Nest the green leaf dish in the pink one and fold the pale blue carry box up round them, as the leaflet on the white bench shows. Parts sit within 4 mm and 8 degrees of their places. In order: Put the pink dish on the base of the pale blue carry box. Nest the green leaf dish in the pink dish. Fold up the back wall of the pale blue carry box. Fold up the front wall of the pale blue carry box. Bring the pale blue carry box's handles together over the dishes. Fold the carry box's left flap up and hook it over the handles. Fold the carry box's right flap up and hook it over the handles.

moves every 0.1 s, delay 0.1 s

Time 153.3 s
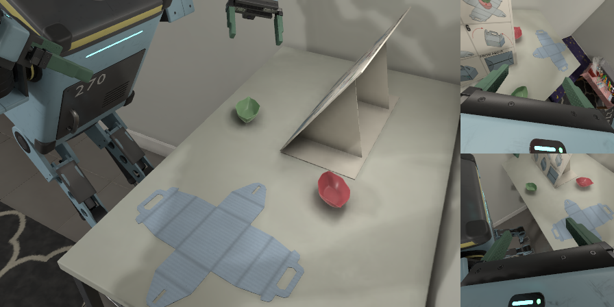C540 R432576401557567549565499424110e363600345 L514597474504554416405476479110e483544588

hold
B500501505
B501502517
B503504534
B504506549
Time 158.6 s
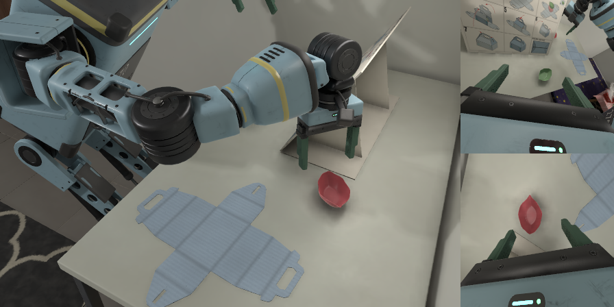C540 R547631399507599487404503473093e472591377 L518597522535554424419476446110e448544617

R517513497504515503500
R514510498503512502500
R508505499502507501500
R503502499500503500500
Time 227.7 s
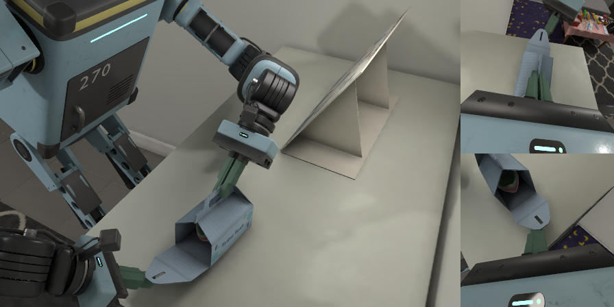C540 R464644344562571534548500412000e355592336 L491630376454562437419500559002e511622484

R521478529e517504495 L496503495505500496500
R519490528e516507496 L496504495505500496500
R514499523e514508497 L497503496505500497500
R507503514e508506499 L498502497503500498500
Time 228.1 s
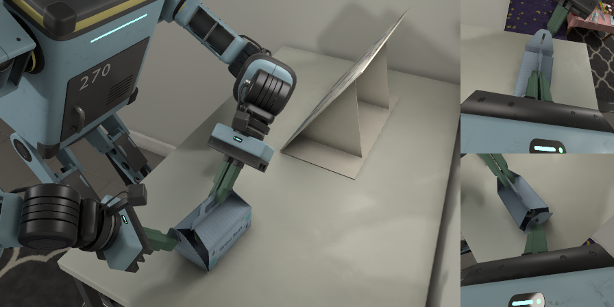C540 R473637355562571534548500412000e361594334 L490632374457569442420500560002e511619480

R503502505 L499501498501500499500
hold
R500501501
hold
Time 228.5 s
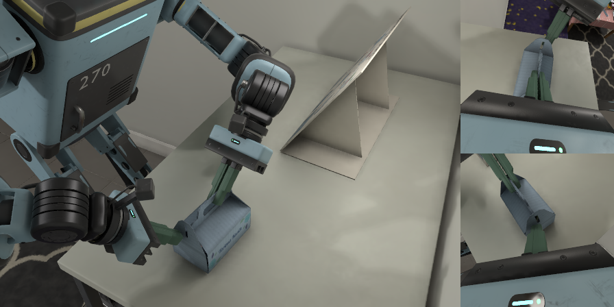C540 R474638358562571534548500412000e363595334 L489632373458571443420500560002e511617478

hold
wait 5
R502500504
R505500508
R507501510
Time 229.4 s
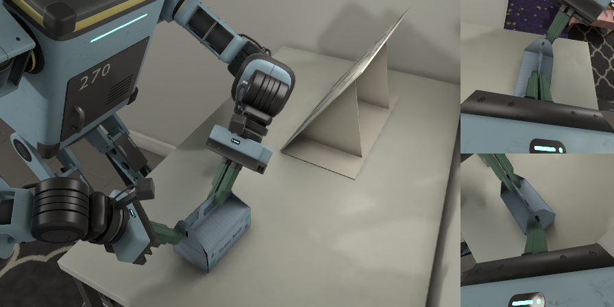C540 R474638358562571534548500412000e363595334 L489632373458571443420500560002e511617478

R507501509
hold
R502499503
R501499502500500500500
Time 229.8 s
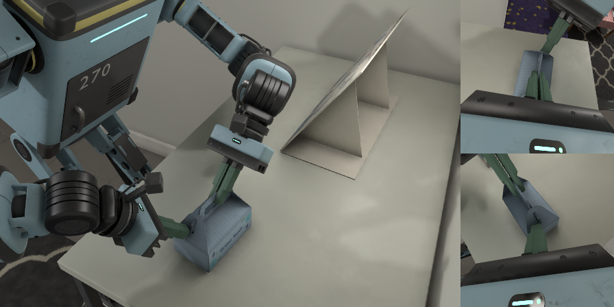C540 R476638362562571534548500412000e366597333 L490632374458571444420500560002e511617478

hold
hold
R495497496
R489494491501500499513 L498500499500500500524
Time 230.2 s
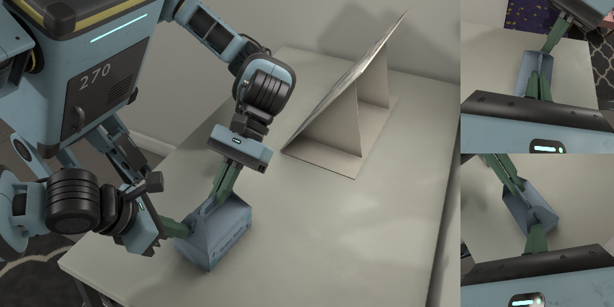C540 R476638362562571533548500412000e366597333 L490632374458571444420500560002e511617478

R482491487
R479488487500500500530 L500498500500500500523
R477485488 L501489502
R475484489500499500521 L504479505500500500512
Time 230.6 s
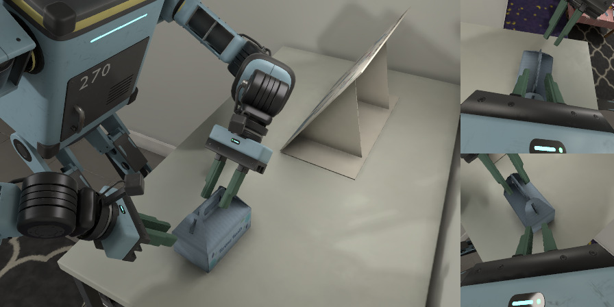C540 R469634357562571534548500412027e359591334 L489632373458571444420500560033e511617478

R475484489 L510473513
R477484490500500500516 L517471521500500500509
R481486492 L523477529
R484489494 L525485534500500500505
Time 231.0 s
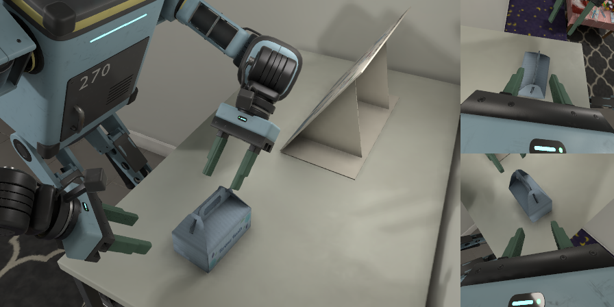C540 R459627352562571534548500412060e348581338 L494621379458571444420500560054e515613481

R491494496 L522491531
R497498498 L517493523
R500500499 L509497511
L503499503
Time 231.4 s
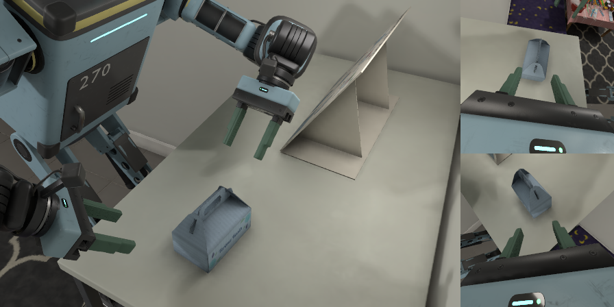C540 R454624350562571534548500412060e344577340 L503616392458571443420500560059e521612492

hold
L500500500
hold
hold
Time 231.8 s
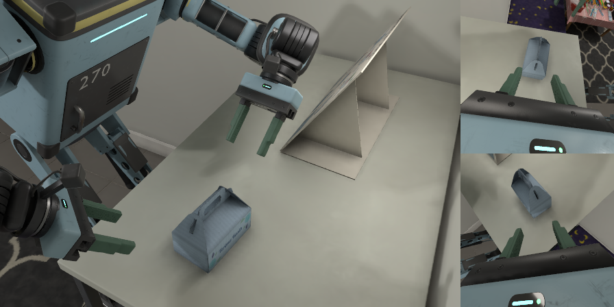C540 R454624350562571534548500412060e344577340 L504616393458571443420500560059e521612493

hold
hold
hold
hold
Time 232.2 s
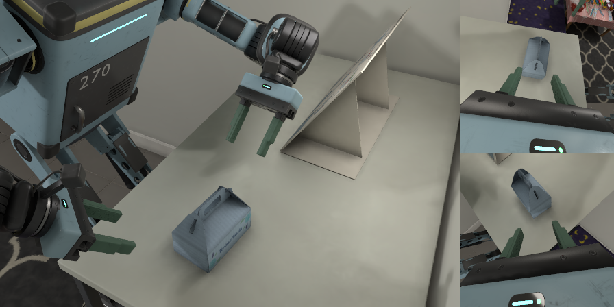C540 R455624350562571534548500412060e344577340 L504616393458571443420500560059e521612493

hold
hold
hold
hold
